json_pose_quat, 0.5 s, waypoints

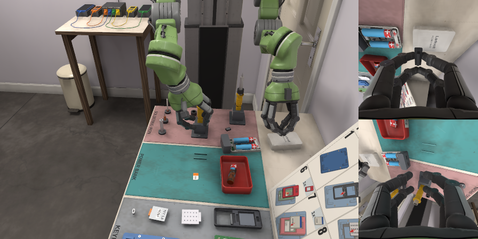R 579 -66 932, -23 34 -91, 3 -94 -35, 20, tips 18 -18 147, 18 18 146, -18 18 146, -18 -18 146. L 578 181 898, 35 5 -94, -14 99 0, 7, tips 19 11 145, 18 -12 145, -18 -4 145, -18 5 145. Base. Camera 1243 -68 1440, -79 -7 -61, -6 100 -3
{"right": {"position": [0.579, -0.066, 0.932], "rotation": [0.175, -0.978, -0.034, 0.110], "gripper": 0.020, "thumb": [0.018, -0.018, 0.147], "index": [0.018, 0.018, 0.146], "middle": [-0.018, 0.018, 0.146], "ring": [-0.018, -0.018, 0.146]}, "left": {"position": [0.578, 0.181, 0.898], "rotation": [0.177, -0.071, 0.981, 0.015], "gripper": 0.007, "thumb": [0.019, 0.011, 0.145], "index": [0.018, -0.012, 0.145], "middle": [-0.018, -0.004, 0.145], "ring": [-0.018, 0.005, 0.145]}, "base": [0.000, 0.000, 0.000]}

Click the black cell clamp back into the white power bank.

{"right": {"position": [0.580, -0.066, 0.932], "rotation": [0.176, -0.978, -0.034, 0.110]}, "left": {"position": [0.586, 0.087, 0.884], "rotation": [0.174, -0.062, 0.983, 0.012], "gripper": 0.000, "thumb": [0.019, -0.025, 0.119], "index": [0.018, 0.038, 0.103], "middle": [-0.018, 0.043, 0.099], "ring": [-0.018, -0.042, 0.100]}}
